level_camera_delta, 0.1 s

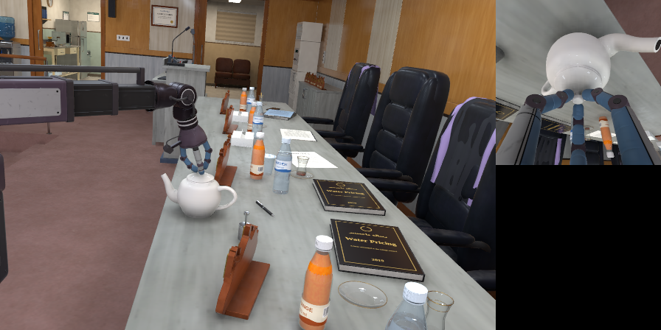R -115 394 1312, 26 93 25, -28 -18 94, 16, tips 0 -17 146, 14 7 146, -14 8 146. Camera 547, 2 27 96, 100 -9 0

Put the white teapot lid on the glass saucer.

R500478500500500500485t500504498i493497497m508496497
